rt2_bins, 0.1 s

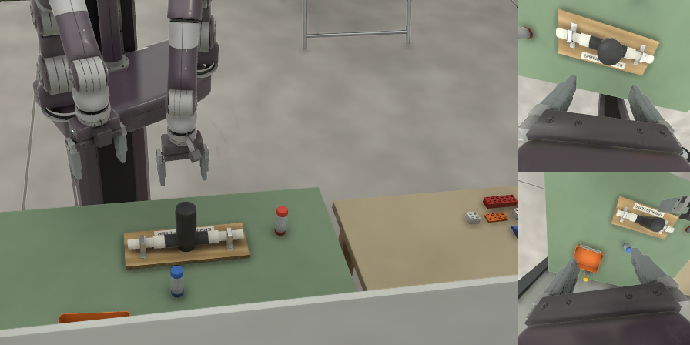R 376 -255 374, 0 0 -100, 0 100 0, 94. L 342 -26 207, -1 1 -100, -37 -93 0, 94. Base. Camera 1490 -720 1353, -59 48 -64, 59 80 6

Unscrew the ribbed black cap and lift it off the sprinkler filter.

0 128 128 128 128 128 128 0 134 125 125 128 128 128 0 128 128 128
